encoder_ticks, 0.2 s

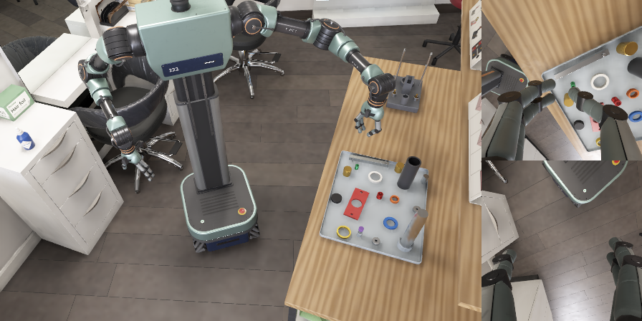R joints -49 31 119 22 -68 -34, 159 -340 816, 0 0 -100, 64 77 0, 126, tips 0 -75 146, 12 74 147, -12 74 147. L joints -2 69 77 -107 85 14, 394 616 1007, -1 -5 -100, 89 45 -3, 18, tips 0 18 146, 12 -17 147, -12 -17 147. Torso joints 850. Base. Camera 1321 -71 2129, -63 11 -77, 25 97 -6
1495,2406,3405,2296,1277,1660,126,0,-75,146,12,74,147,-12,74,147,2027,2837,2929,829,3016,2213,18,0,18,146,12,-17,147,-12,-17,147,850,0,0,2048

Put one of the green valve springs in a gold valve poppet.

1495,2406,3405,2296,1277,1660,126,0,-75,146,12,74,147,-12,74,147,2027,2837,2929,829,3016,2213,18,0,18,146,12,-16,147,-12,-17,147,850,0,0,2048
